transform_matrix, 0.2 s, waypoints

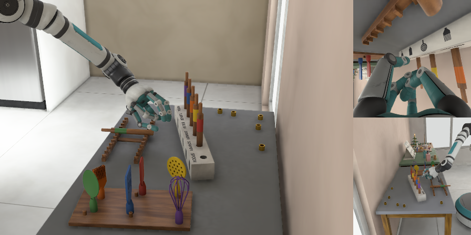R 678 419 96, 73 -37 -58, 67 19 72, 37, tips 0 -22 146, -20 7 92, 16 23 147, -17 23 147, 13 7 123. Base. Camera 1021 -784 669, -21 89 -41, 97 23 0
matrix: 0.160 0.668 0.727 0.678 0.908 0.188 -0.374 0.419 -0.387 0.720 -0.577 0.096; gripper: 0.037; thumb: 0.000 -0.022 0.146; index: -0.020 0.007 0.092; middle: 0.016 0.023 0.147; ring: -0.017 0.023 0.147; little: 0.013 0.007 0.123
base: 0.000 0.000 0.000

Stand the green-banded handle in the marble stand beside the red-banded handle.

matrix: 0.252 0.689 0.680 0.667 0.927 0.029 -0.374 0.425 -0.277 0.725 -0.631 0.093; index: -0.020 0.007 0.093; middle: 0.017 0.024 0.147; ring: -0.017 0.023 0.146; little: 0.014 0.008 0.122
